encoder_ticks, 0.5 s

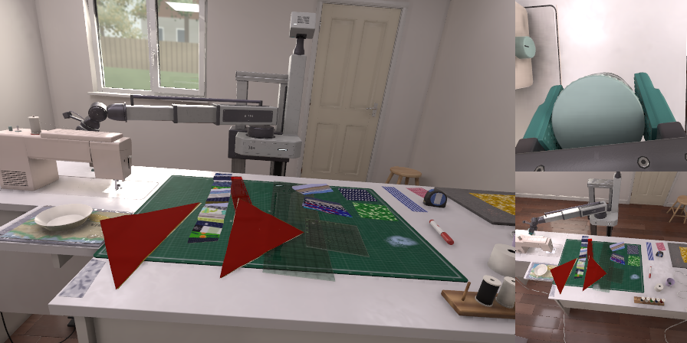R joints 65 175 175 -11 -59 21, 379 -778 877, 6 -54 -84, -99 -12 0, 59. Torso joints 562. Base. Camera 1492 -20 1187, -95 1 -31, -1 100 7
2787,175,175,1918,1374,2291,59,562,0,0,2048

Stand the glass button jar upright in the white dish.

2779,165,165,1918,1375,2292,49,561,0,0,2048
